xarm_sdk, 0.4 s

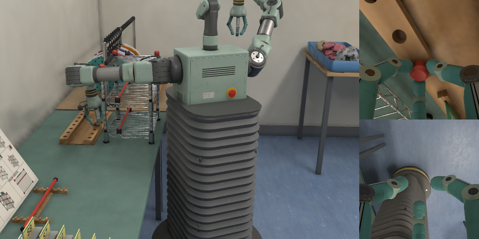R 520 -379 453, 0 0 -100, -82 -57 0, 36, tips 0 -26 147, 22 13 147, -23 13 147. L 474 425 44, -1 -11 -99, 39 92 -10, 21, tips 0 19 146, 16 -9 145, -16 -9 145. Base. Camera -1642 746 850, 88 -32 -35, -34 -94 0
right.set_servo_cartesian([520.3, -379.0, 453.3, -179.9, 0.0, -55.2])
right.set_gripper_position(216)
right.move_thumb(0.0, -25.6, 146.9)
right.move_index(22.4, 13.3, 146.8)
right.move_middle(-23.0, 13.2, 147.0)
left.set_servo_cartesian([474.3, 425.1, 43.6, -174.2, 1.7, 157.2])
left.set_gripper_position(127)
left.move_thumb(0.0, 19.5, 145.6)
left.move_index(16.0, -8.8, 144.7)
left.move_middle(-15.9, -8.7, 144.9)
base.move(0.0, 0.0, 0.0)

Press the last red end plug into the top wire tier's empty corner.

right.set_servo_cartesian([520.2, -379.2, 453.3, -179.9, 0.0, -55.2])
right.move_index(22.5, 13.2, 146.9)
right.move_middle(-22.9, 13.3, 147.0)
left.set_servo_cartesian([474.0, 425.2, 104.6, -174.4, 2.1, 154.7])
left.set_gripper_position(40)
left.move_thumb(0.0, 5.4, 139.1)
left.move_index(-0.7, 0.4, 135.7)
left.move_middle(0.4, -0.1, 135.9)
